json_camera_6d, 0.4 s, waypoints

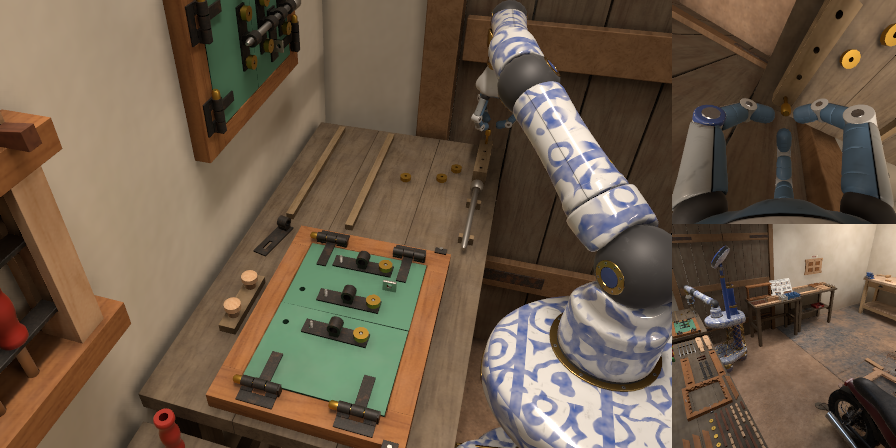R 361 -230 1335, 2 77 64, -95 -19 25, 24, tips 0 -20 133, 18 10 132, -17 10 132. Base. Camera 1557, -1 -77 -64
{"arm": {"position": [0.361, -0.230, 1.335], "rotation": [-0.311, 0.608, -0.731, -0.950, -0.186, 0.249], "gripper": 0.024, "thumb": [0.000, -0.020, 0.133], "index": [0.018, 0.010, 0.132], "middle": [-0.017, 0.010, 0.132]}, "base": [0.000, 0.000, 0.000]}

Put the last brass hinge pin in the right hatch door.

{"arm": {"position": [0.360, -0.211, 1.348], "rotation": [-0.310, 0.608, -0.731, -0.950, -0.186, 0.249], "gripper": 0.024, "thumb": [0.000, -0.020, 0.132], "index": [0.018, 0.010, 0.132], "middle": [-0.017, 0.010, 0.132]}, "base": [0.000, 0.000, 0.000]}
